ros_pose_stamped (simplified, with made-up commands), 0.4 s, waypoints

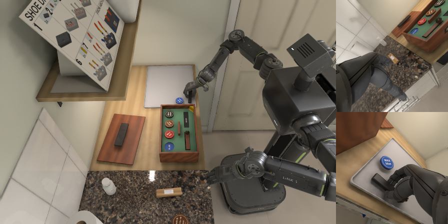R 462 -343 18, 0 0 -100, 97 -23 0, 20, tips 12 22 105, 20 55 106, 5 54 105, -8 34 56, -18 33 50. L 468 284 191, 0 0 -100, -97 25 0, 81, tips 13 10 103, 18 -89 104, 3 -90 105, -11 -90 102, -24 -88 86. Base. Camera 705 624 1088, -6 -62 -78, -99 14 -3
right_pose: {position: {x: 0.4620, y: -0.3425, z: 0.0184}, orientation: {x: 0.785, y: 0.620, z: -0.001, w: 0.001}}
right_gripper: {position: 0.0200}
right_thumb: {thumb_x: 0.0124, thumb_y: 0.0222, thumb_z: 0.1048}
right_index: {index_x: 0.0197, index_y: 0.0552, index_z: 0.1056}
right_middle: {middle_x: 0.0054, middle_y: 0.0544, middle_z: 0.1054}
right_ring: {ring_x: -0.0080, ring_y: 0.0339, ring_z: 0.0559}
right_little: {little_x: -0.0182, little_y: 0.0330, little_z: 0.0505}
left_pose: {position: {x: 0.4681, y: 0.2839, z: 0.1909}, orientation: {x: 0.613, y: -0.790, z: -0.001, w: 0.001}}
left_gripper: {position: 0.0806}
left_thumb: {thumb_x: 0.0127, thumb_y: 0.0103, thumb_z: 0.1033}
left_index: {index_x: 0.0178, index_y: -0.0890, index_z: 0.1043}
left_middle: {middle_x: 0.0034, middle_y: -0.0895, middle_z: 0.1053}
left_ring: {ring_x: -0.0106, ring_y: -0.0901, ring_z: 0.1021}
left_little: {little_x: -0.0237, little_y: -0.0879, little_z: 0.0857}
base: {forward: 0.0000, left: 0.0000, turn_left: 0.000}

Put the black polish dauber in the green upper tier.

right_pose: {position: {x: 0.4622, y: -0.3423, z: 0.0546}, orientation: {x: 0.785, y: 0.620, z: -0.001, w: 0.001}}
right_gripper: {position: 0.0028}
right_thumb: {thumb_x: 0.0144, thumb_y: 0.0372, thumb_z: 0.1007}
right_index: {index_x: 0.0195, index_y: 0.0481, index_z: 0.1034}
right_middle: {middle_x: 0.0054, middle_y: 0.0511, middle_z: 0.1033}
right_ring: {ring_x: -0.0080, ring_y: 0.0338, ring_z: 0.0533}
right_little: {little_x: -0.0174, little_y: 0.0330, little_z: 0.0481}
left_pose: {position: {x: 0.4681, y: 0.2838, z: 0.1909}, orientation: {x: 0.613, y: -0.790, z: -0.001, w: 0.001}}
base: {forward: 0.0001, left: -0.0001, turn_left: 0.000}
